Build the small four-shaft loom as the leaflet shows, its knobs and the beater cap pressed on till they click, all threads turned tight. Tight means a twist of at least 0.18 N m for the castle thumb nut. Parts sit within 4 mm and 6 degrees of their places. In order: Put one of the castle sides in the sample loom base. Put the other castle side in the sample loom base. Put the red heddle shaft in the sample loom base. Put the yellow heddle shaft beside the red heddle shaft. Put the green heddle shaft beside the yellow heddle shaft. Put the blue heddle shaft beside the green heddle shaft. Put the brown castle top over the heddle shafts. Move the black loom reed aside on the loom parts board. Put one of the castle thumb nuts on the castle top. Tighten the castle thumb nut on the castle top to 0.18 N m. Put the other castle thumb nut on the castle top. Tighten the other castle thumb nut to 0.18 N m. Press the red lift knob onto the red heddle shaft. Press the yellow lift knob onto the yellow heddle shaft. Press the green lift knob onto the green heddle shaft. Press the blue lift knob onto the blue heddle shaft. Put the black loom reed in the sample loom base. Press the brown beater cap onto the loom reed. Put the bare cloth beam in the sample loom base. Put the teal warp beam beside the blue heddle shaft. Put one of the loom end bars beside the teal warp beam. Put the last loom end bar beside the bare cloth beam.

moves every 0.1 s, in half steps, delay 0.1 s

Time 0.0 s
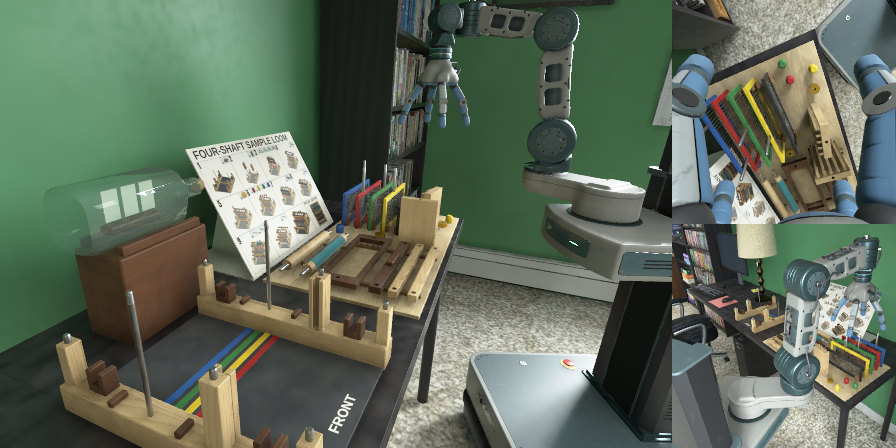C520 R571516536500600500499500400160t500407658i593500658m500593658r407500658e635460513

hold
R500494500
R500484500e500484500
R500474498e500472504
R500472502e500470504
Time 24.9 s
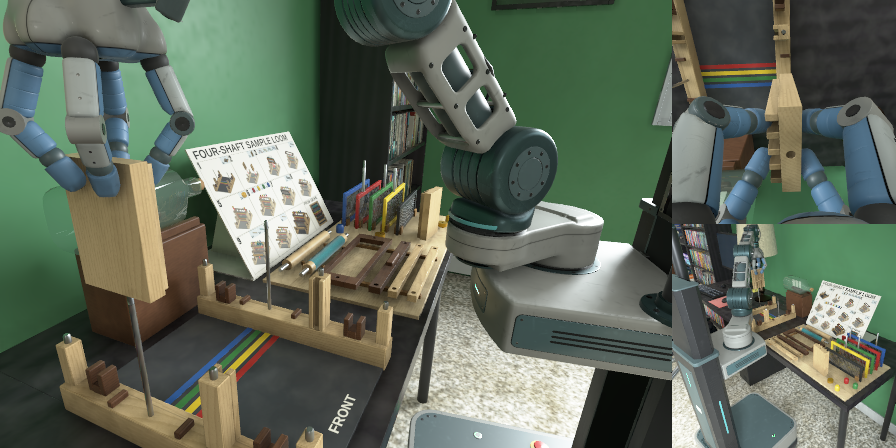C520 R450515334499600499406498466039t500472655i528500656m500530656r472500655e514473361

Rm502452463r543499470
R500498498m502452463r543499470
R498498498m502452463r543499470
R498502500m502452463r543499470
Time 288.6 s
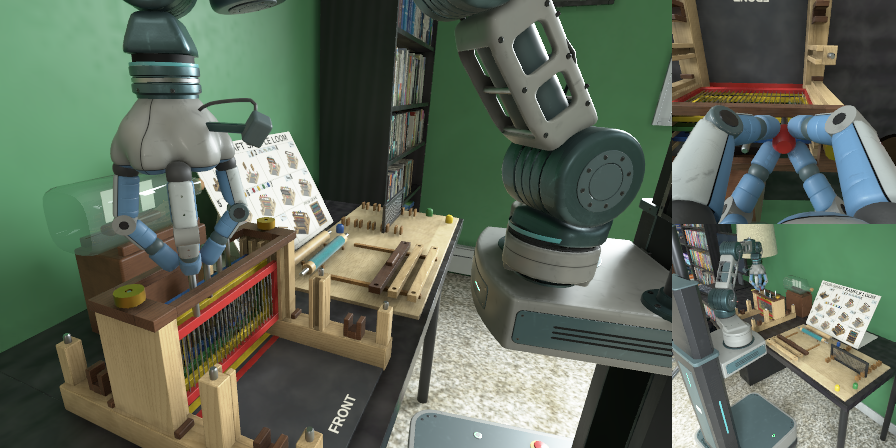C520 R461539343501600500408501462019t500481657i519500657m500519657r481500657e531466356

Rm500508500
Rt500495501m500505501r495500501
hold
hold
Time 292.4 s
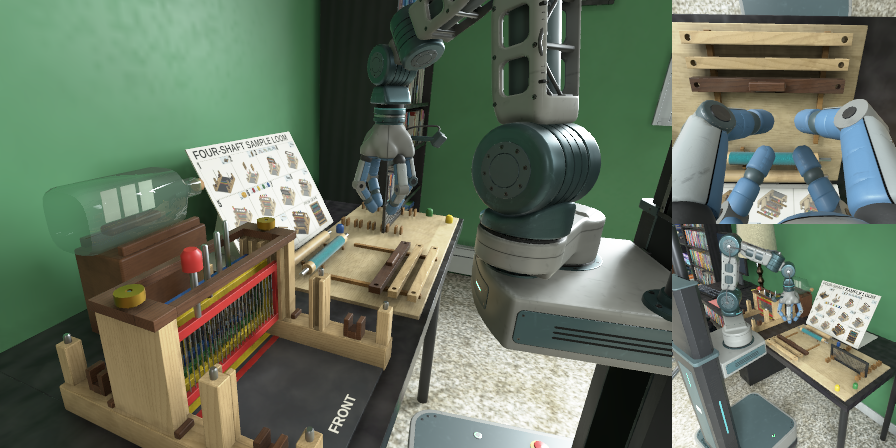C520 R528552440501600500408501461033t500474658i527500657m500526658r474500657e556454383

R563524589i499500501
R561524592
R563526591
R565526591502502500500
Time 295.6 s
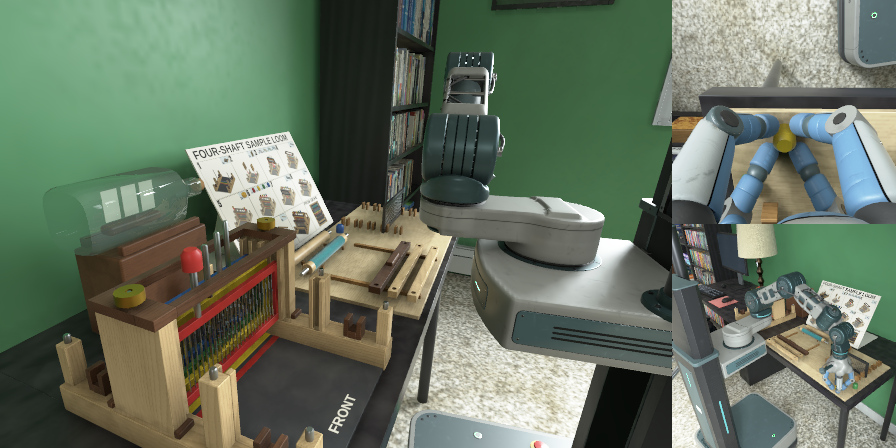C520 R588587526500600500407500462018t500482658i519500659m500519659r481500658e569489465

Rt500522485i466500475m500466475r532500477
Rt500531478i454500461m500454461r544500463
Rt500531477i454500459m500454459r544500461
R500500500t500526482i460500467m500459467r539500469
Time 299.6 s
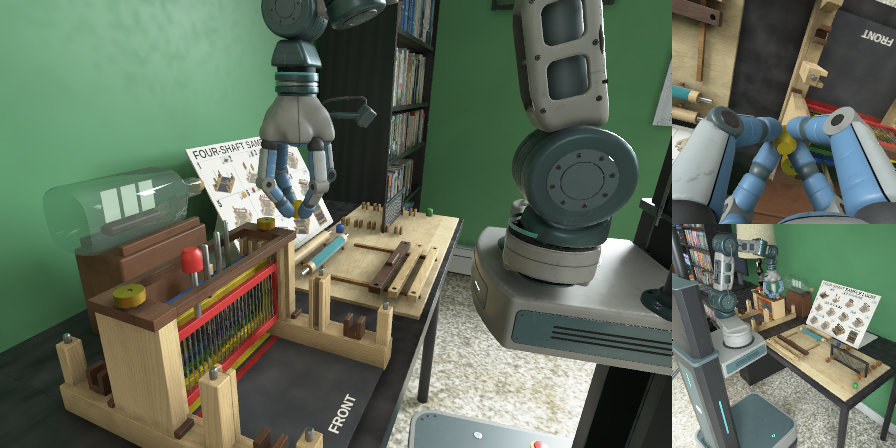C520 R485538386500600501421501438014t500484655i517500657m500517657r483500656e554455369

R435474413
R436474415498496502500
R437472413498494502500
R440476416498494500500
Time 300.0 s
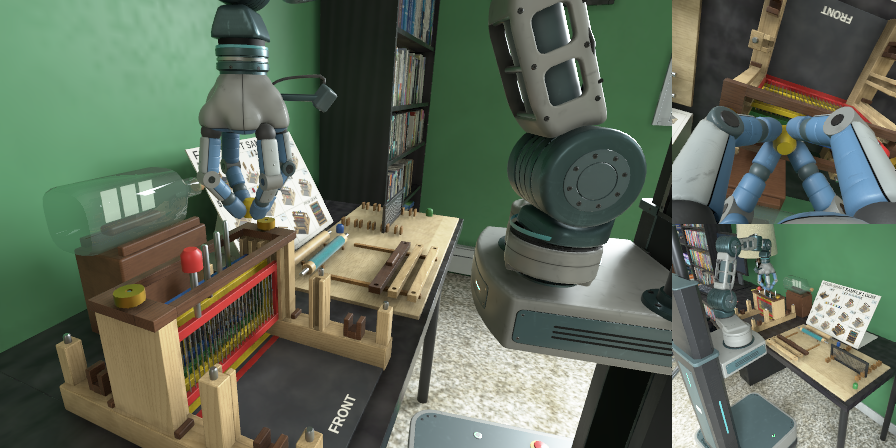C520 R471532367500600501424501436014t500484655i517500657m500517657r483500656e544458365

R452494435498496500500
R465514456
R481526478498498502500
R493530493t500525484i459500467m501458465r539500469
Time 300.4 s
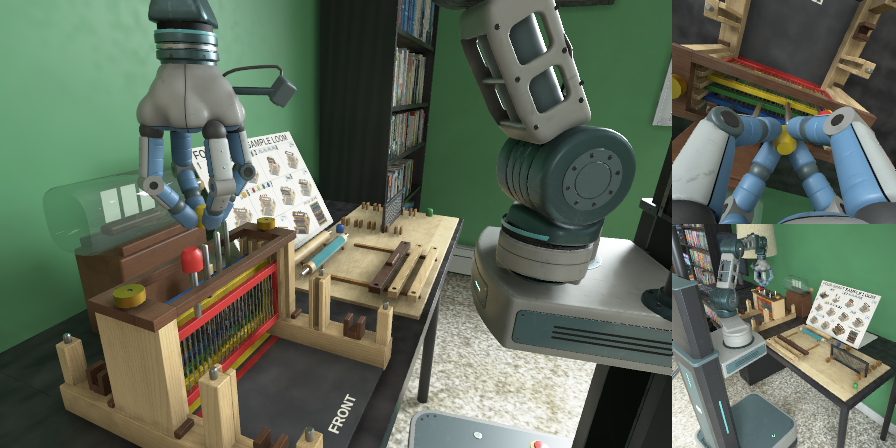C520 R462532354500600501425501434014t500484655i517500657m500517657r483500656e534463361

R498520500t500520489i465500475m501464473r533500477
R500506500m501464473
R500500500m501464473
hold
hold
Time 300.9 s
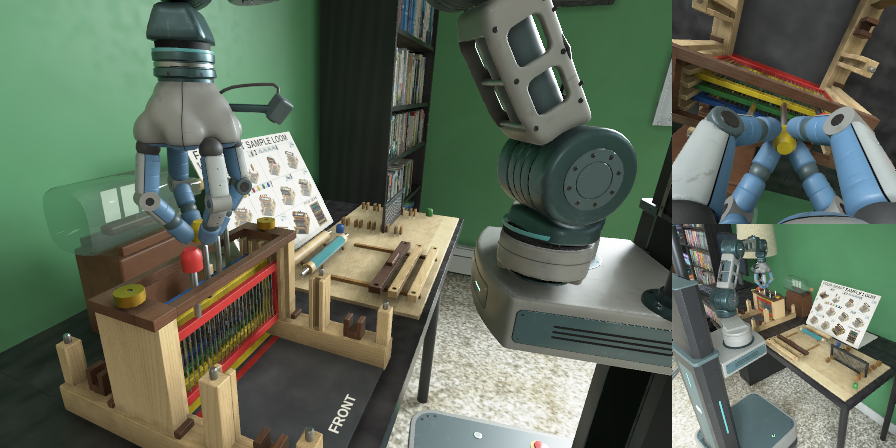C520 R461535354500600500425500433015t500483656i517500657m500517657r483500656e533463361

R500502502
R502506502498500502500
R504510502
R504512500498500504500
R502512498
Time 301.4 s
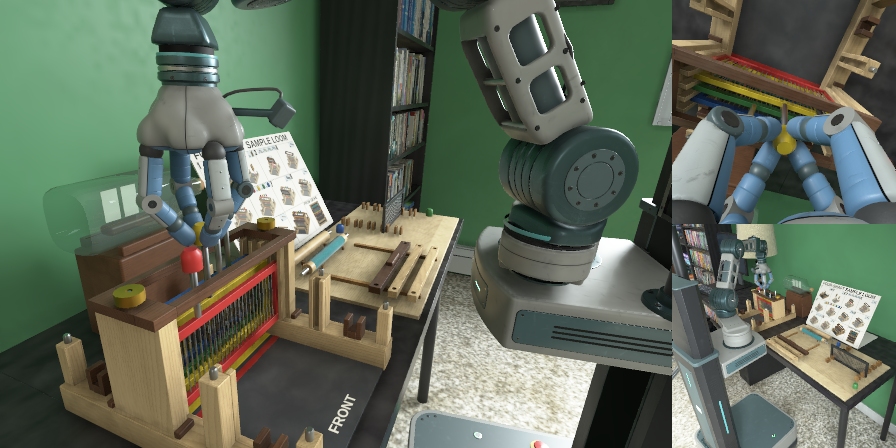C520 R462536354499600499425499433015t500483656i517500657m500517657r483500656e534463361

R500510500
R500510502
R500508502
hold
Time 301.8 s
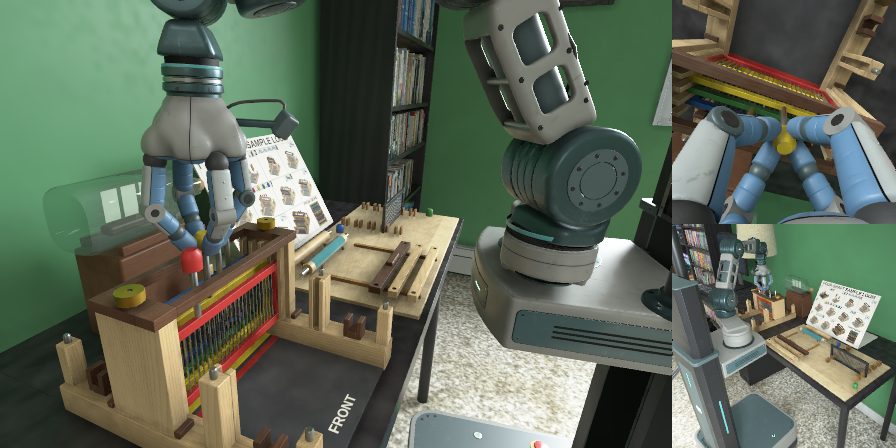C520 R462539354497600499425497433015t500483656i517500657m500517657r483500656e535463361

R500500500t500524485i460500468m501459466r538500471
Rt500525484i459500467m501458465r539500469
Rm501458465
Rm501458465
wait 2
R500506500t500521488i464500473m501462471r534500475
R500510500t500520489i465500475m501464473r533500477
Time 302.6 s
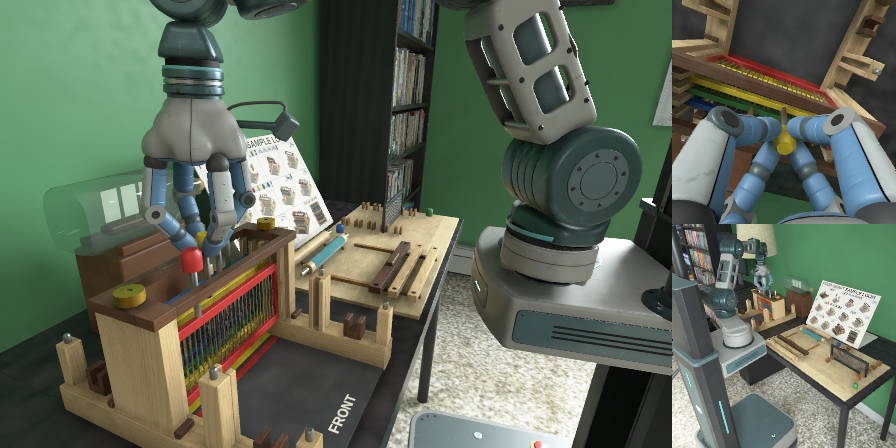C520 R462539354497600499425497433014t500484656i517500657m500517657r483500656e535463361

R500516500t500522487i463500472m501462470r535500474
R500520500t500525485i459500467m501458465r539500470
R500520500t500528482i456500462m501455460r542500465
R500520500t500531478i455500460r544500461
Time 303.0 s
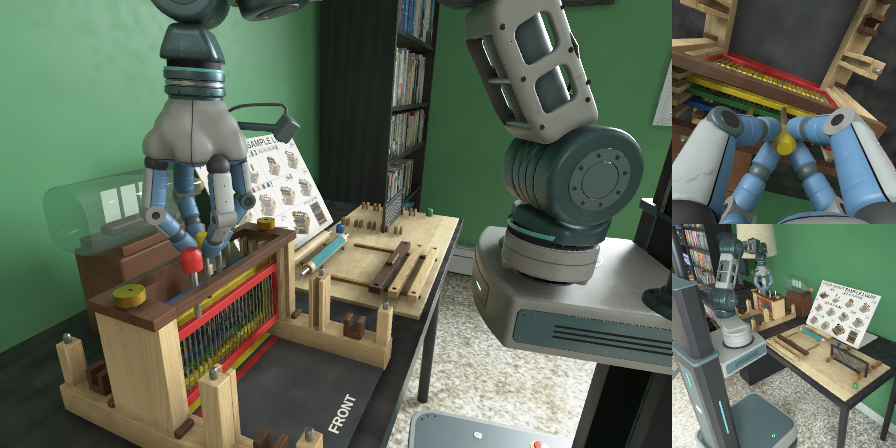C520 R462539354496600499426497433014t500484656i517500656m500517656r483500656e535463361

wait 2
R500510500
R500502500t500524484i463500472m500463472r536500473
R500500500t500509496i486500493m500486493r514500493
Rt500499500i501500500m500501500r499500500
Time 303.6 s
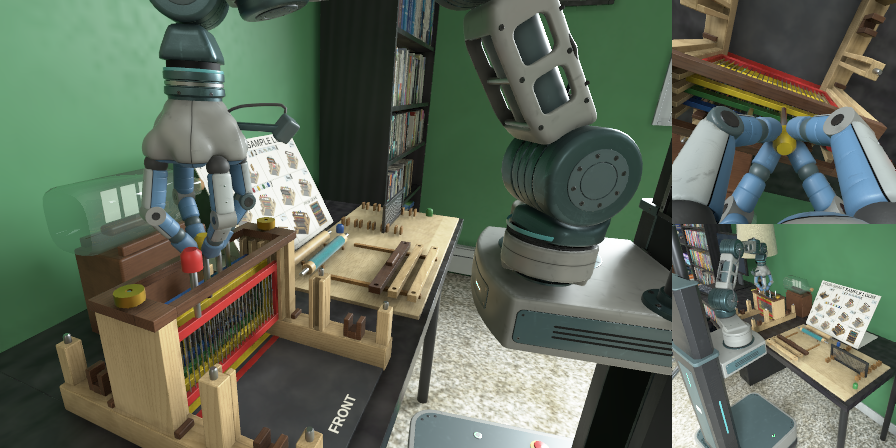C520 R462539354497600499426497433014t500484655i517500656m500517656r483500656e535463361

Rt500497500i503500500m500503500r497500500
Rt500495500i505500500m500504500r495500500
Rt500492501i508500500m500508500r492500500
Rt500492501i508500500
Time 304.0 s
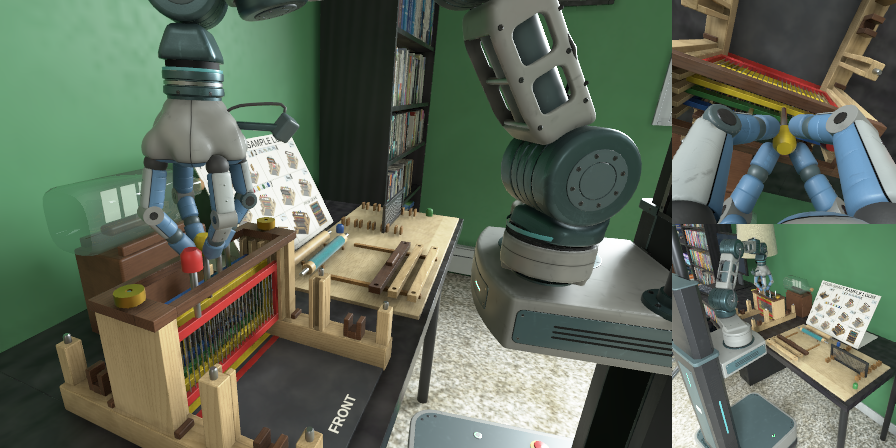C520 R462539354497600499425497433021t500480656i520500657m500521657r480500656e535463361

Rt500495501i505500500r495500501
hold
hold
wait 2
R500496502
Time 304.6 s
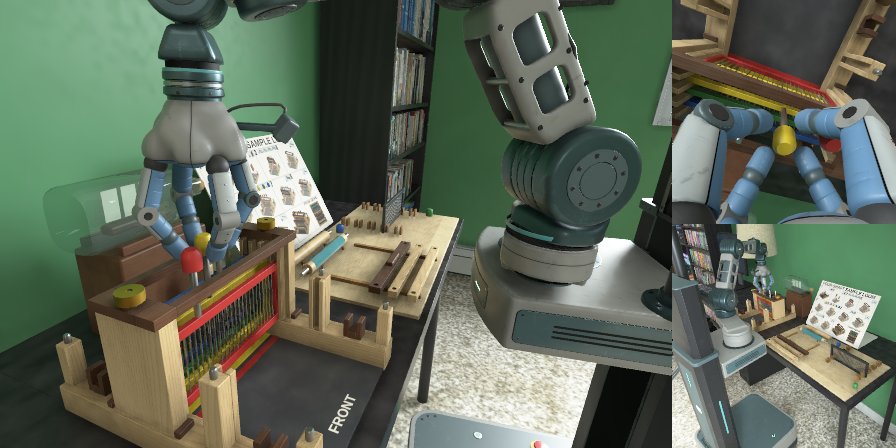C520 R462539354497600499425497433036t500473657i527500657m500528657r473500657e535463361

R500482502
R502468504
R512458517
R522456536
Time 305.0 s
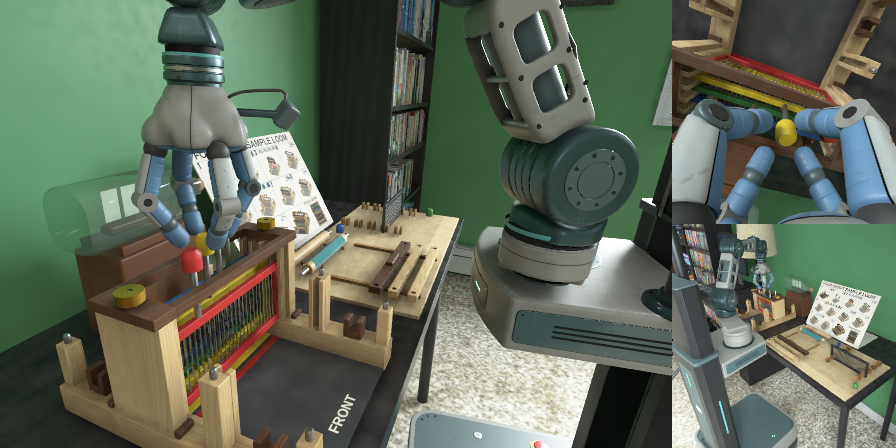C520 R462535354497600499425497433036t500473657i527500657m500528657r473500657e535462362

R537476562
R548502583500502498500
R555518594
R558522596500504498500
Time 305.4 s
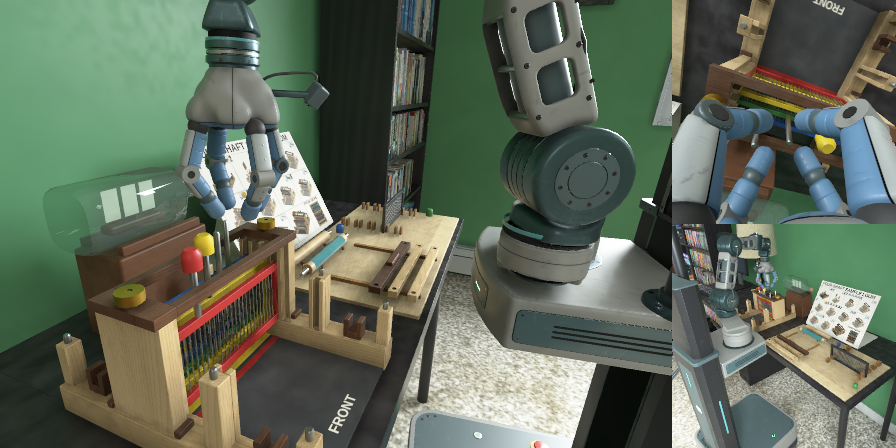C520 R471532368497600499425497434036t500473657i527500657m500528657r473500657e543458366

R558522598
R558522598502502500500r501500500
R558522598502502500500t500503499i495500498m500494498r506500498
R560522596502504498500t500499500i501500500m500499500r501500500
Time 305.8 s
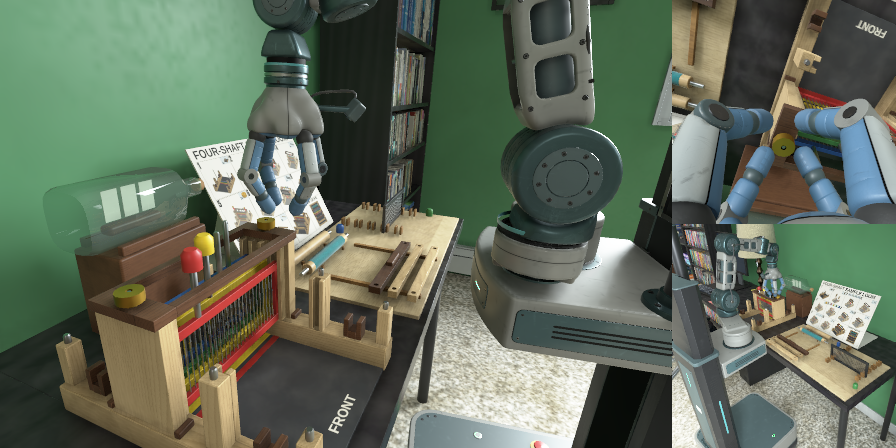C520 R483536389497600498424497435036t500473657i527500657m500528657r473500657e552454370

R558524596t500500501i500500501r499500501
R558524598502502498500t500499501m500502501r497500501
R558522598502504500500
R558522598
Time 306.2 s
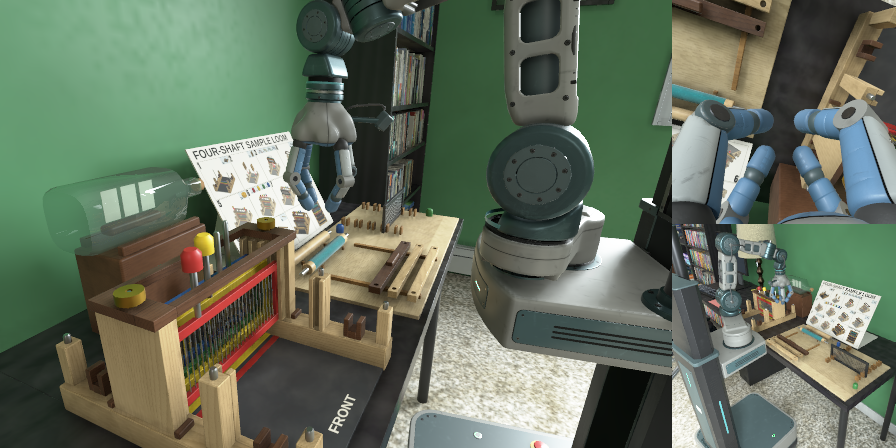C520 R496541410498600499423498437034t500473658i527500657m500526657r473500658e556453374

R558522596502502498500
R555522590502502498500
R535514556
R512504521
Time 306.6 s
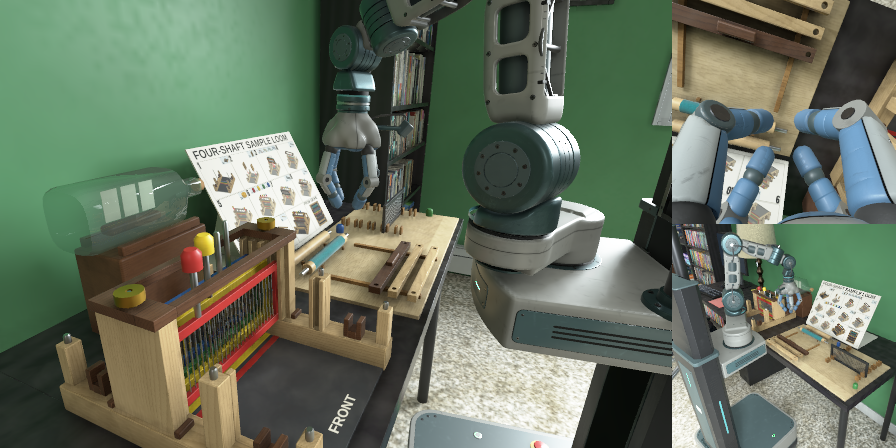C520 R508546429498600499421498438034t500473658i527500658m500527657r473500658e554453380

hold
hold
hold
R523512540500502500500r501500500e496508517
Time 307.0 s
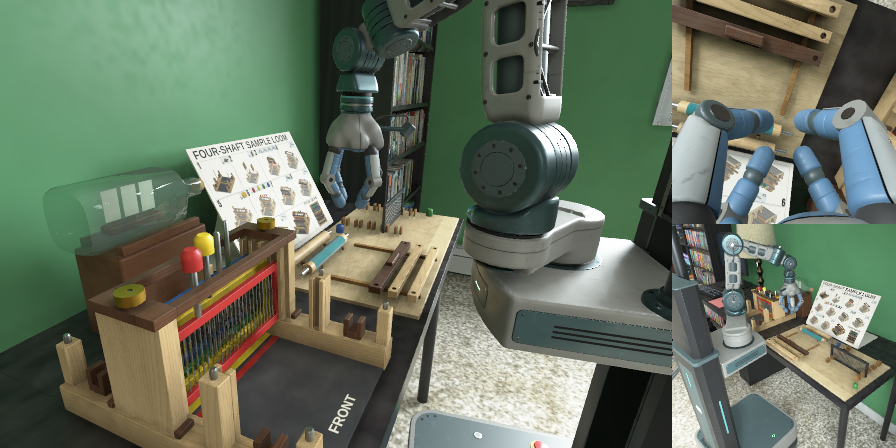C520 R509546430498600499421498438034t500473658i527500658m500527657r473500658e554453381

R546522579500504500500e487510540
R558524598e484510554
R558522598502502498500
R558524598502502498500
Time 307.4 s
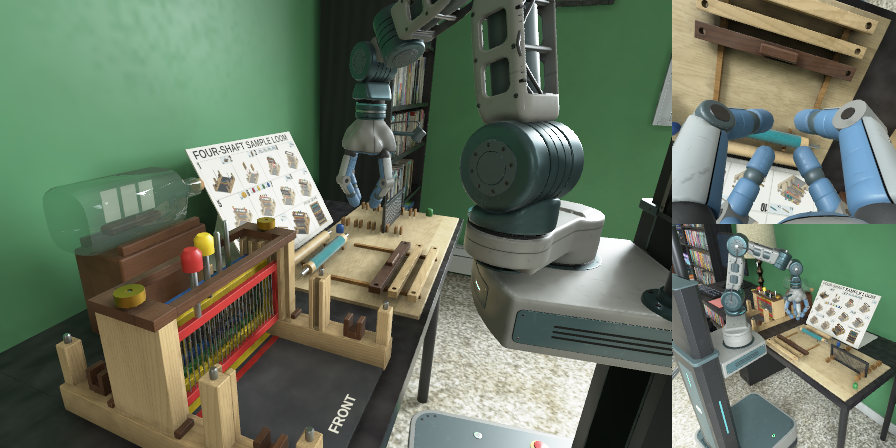C520 R518550445498600499420498440035t500473658i527500658m500527657r474500658e552454388

R558524598502504500500
R560522598
R560522598502502500500t500501500m500499500
R558524598502502498500
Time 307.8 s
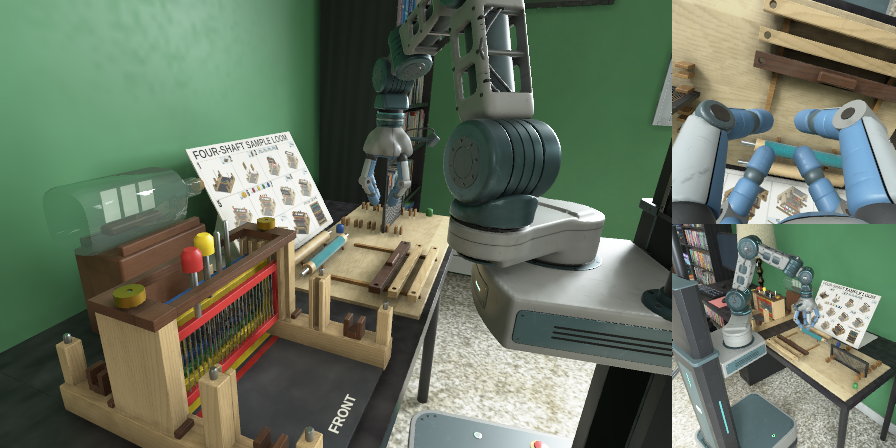C520 R530555466498600500419499441035t500473658i527500658m500527657r474500658e549457402

R558524596500504498500
R558522596500504500500
R558522598e512532581
R558524598502502500500
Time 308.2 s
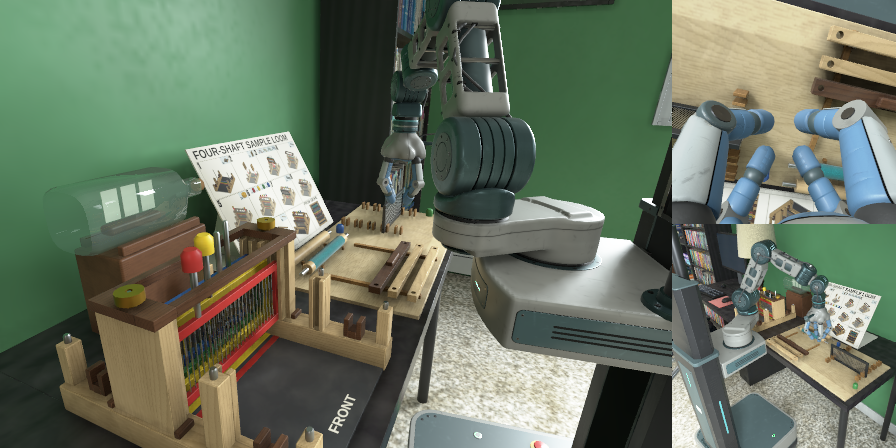C520 R543560487499600499418499443033t500474658i527500658m500526657r474500657e549461421

R558524596502504500500
R558522596
R558522596502502500500i499500500r501500500
R558522596502502500500
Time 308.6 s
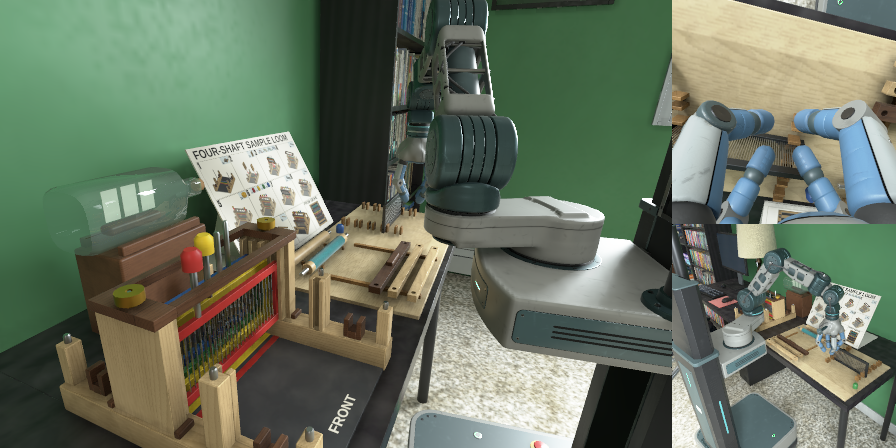C520 R556565507499600499417499444033t500474658i527500658m500526657r474500657e552469440

R558524598502504500500
R560524598
R558524596502502500500e532550583
R555524592504502498500e529550579
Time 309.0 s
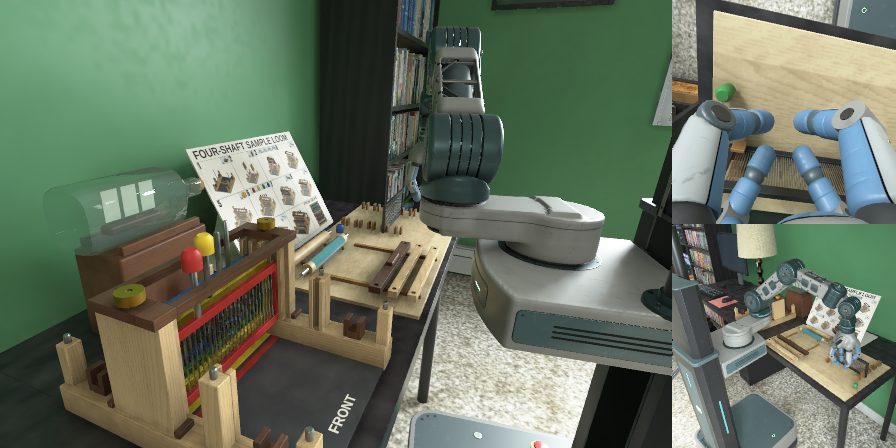C520 R568570528499600499416499446033t500474658i526500658m500526657r475500657e558478459

R548526583e528546571
R533528555502502500500e522538548
R515528524
R501516506
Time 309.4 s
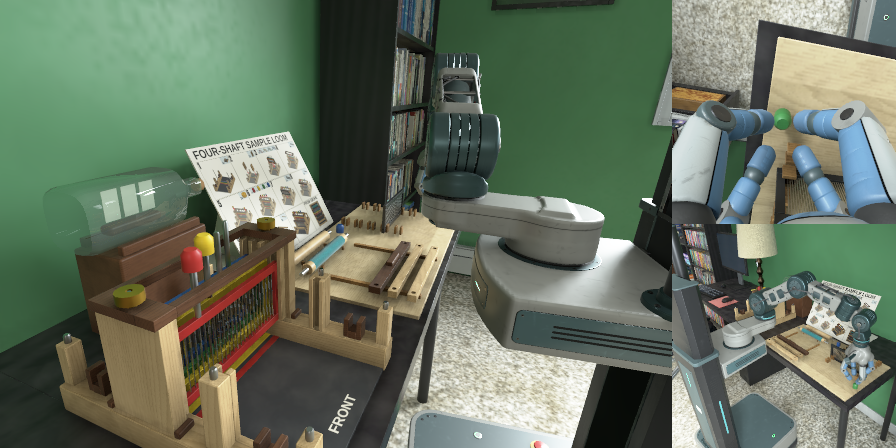C520 R577576543500600499415500447033t500474658i526500658m500526657r475500657e564488475

hold
hold
hold
hold
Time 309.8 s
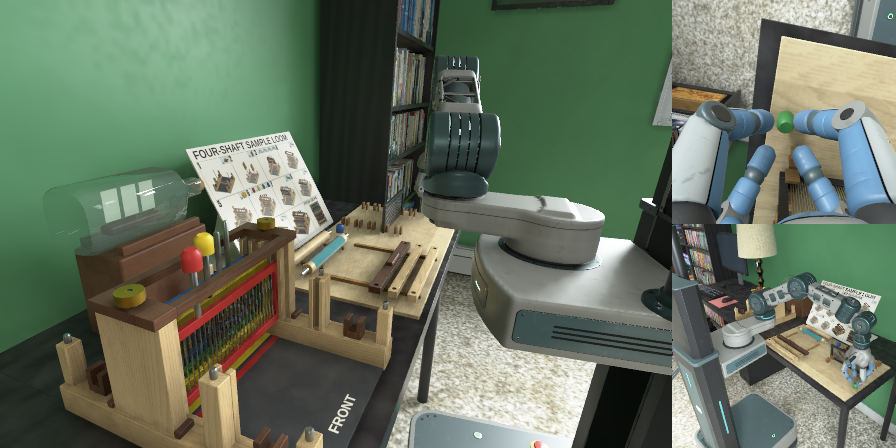C520 R577577543500600500415500447033t500474658i526500658m500526657r475500657e565490475

R500508498
R500518498
R498530498
R498536498
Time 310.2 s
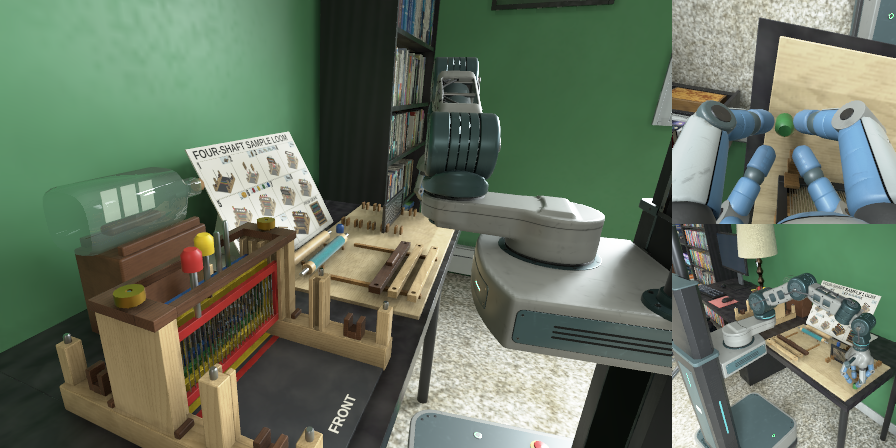C520 R577580543500600500415500447033t500474658i526500658m500526657r475500657e565490475

R498532498
R500522498t500506500i494500500m500495500r506500500
R500512500t500512500i488500500m500489500r512500500
R500506500t500511500m500489500
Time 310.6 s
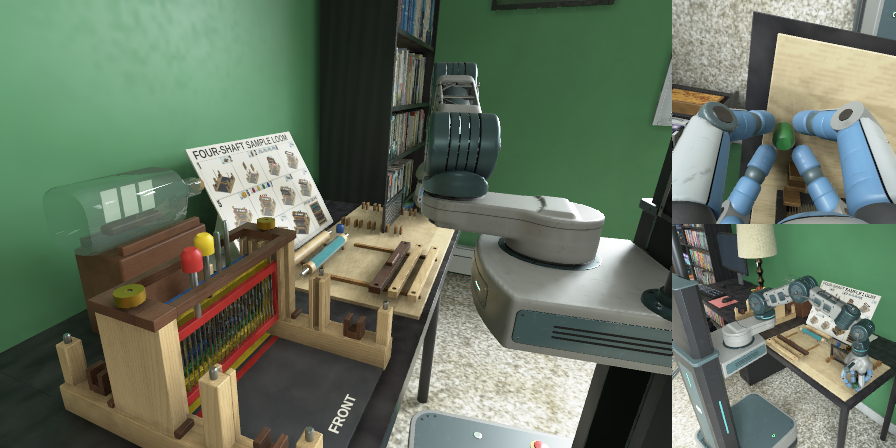C520 R577586542500600500415500447027t500477658i523500658m500524657r477500658e565493477

Rt500509496i486500494m500486494r514500494
Rt500520486i469500478m500469479r531500478
Rt500530477i456500461m500456462r544500461
Rt500530478i456500461m500456462r544500461
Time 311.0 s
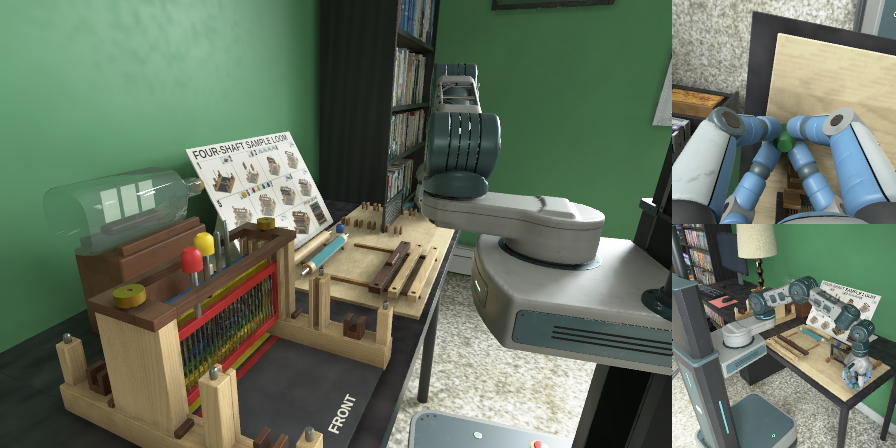C520 R577586542500600500415500447015t500484656i517500657m500518657r483500657e565493477

Ri455500460m500455460r545500460
Rm500454459
hold
R500494498i455500459r545500459
R497480494
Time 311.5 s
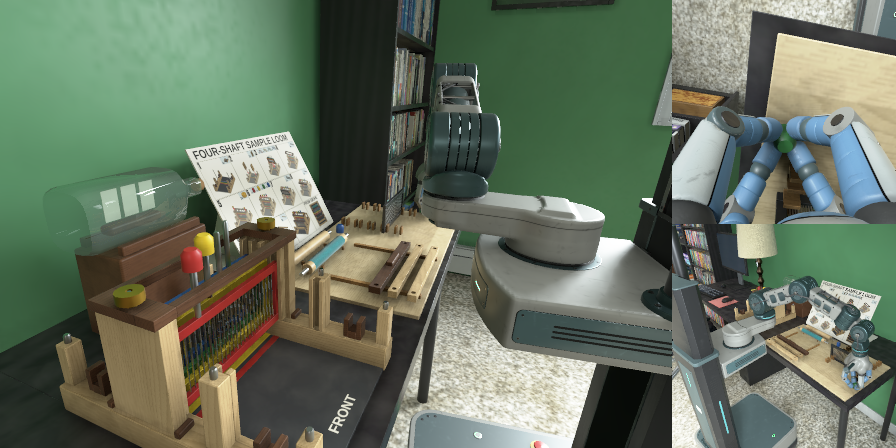C520 R577586542500600500415500447014t500484655i517500657m500518657r484500657e565493477

R485470478
R466468450
R451470423
R445470412
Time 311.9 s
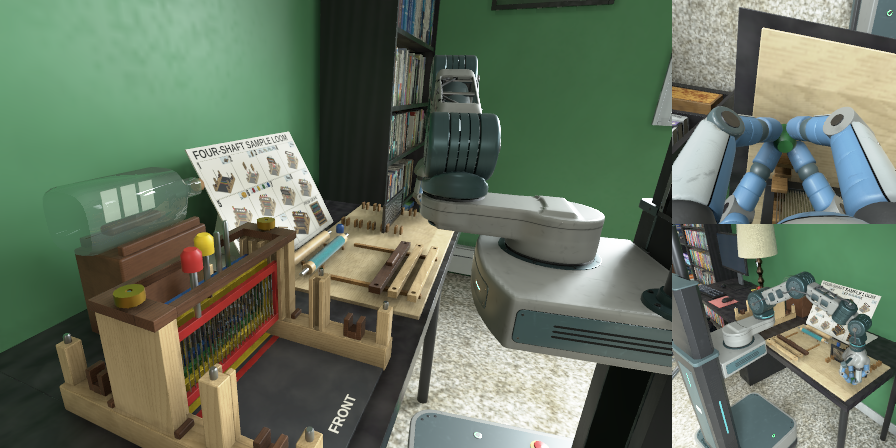C520 R573582537500600500415500447014t500484655i517500657m500518657r484500657e562488471

R443470408500498500500
R443470408
R441470408498498500500e472460419
R441472410e474464418
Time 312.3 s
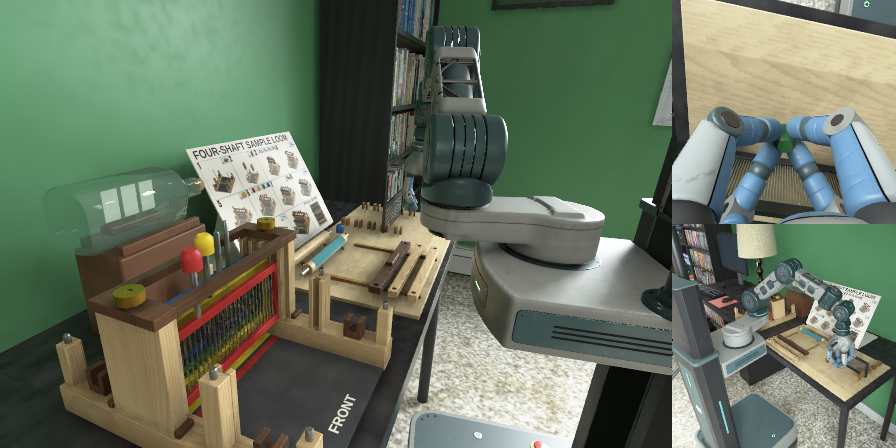C520 R561575518500600502416501446014t500484655i517500657m500518657r484500657e555477453

R441472410e478466416
R443472408
R443472408498498500500
R443472410t500529480m500454458
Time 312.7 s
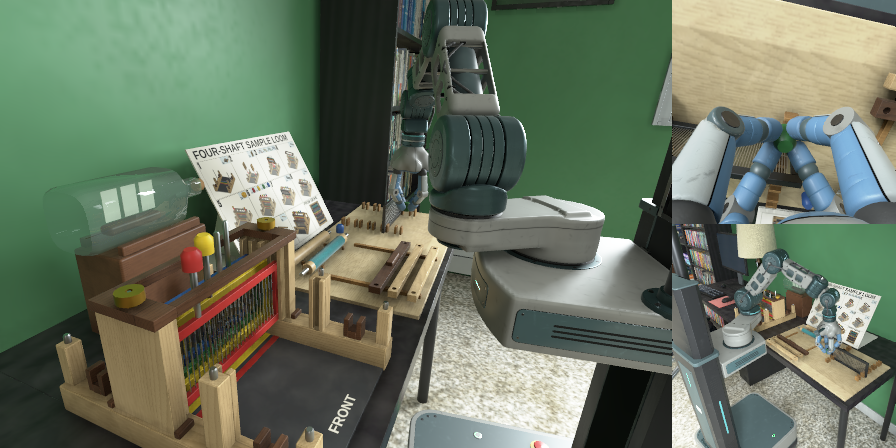C520 R549569499500600501416500446014t500484655i517500657m500518657r484500657e550469435

R441472410
R441472408498498500500
R441472408
R443472410
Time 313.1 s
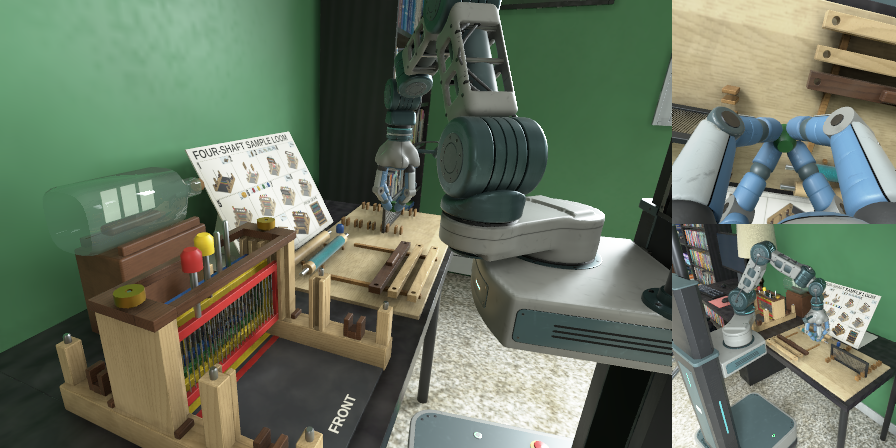C520 R536563479500600501417500445014t500484656i517500657m500518657r484500657e548462417

R443472410
R441472410498498500500
R441472408
R443472408
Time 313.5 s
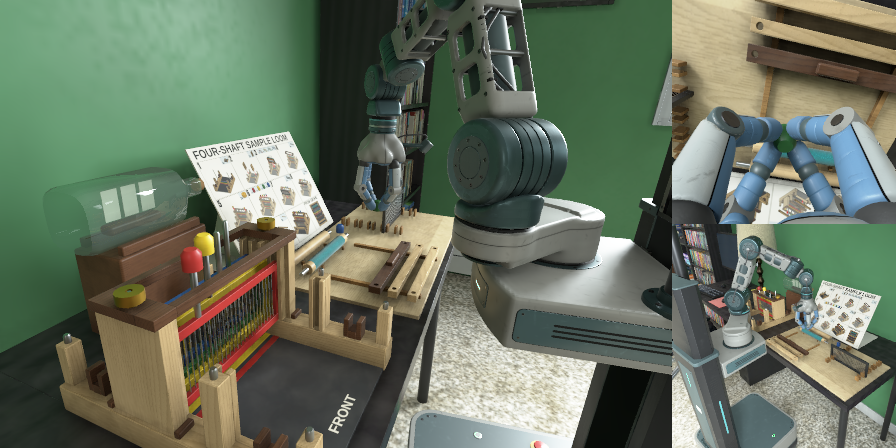C520 R524557460500600501417500444014t500484656i517500657m500518657r484500657e548457401

R443472410500498500500
R441472410
R441472408498498500500t500528481m500454457r545501459
R441472410
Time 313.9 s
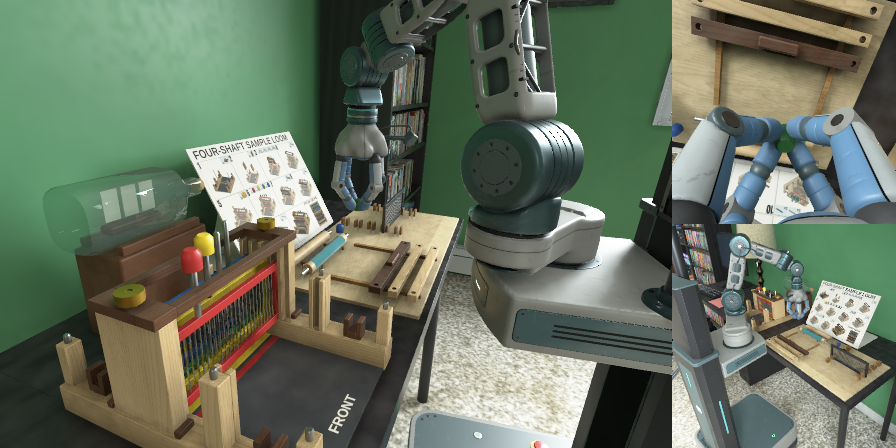C520 R511551441500600501418501443014t500484656i517500657m500518657r484500657e550455388

R443472410
R443472410498498500500
R443472410
R441472410
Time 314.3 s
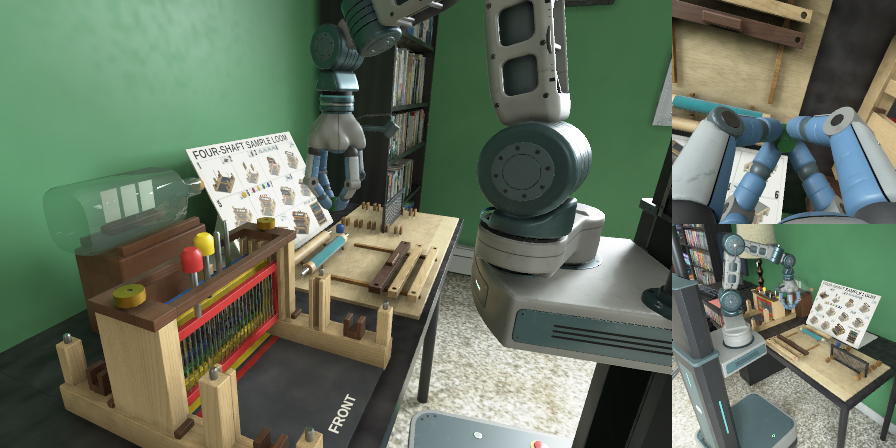C520 R499545421500600501418501443014t500484656i517500657m500517657r484500657e552454379

R441472410e495510474
R443472408500498500500
R443472408
R441472410498498500500
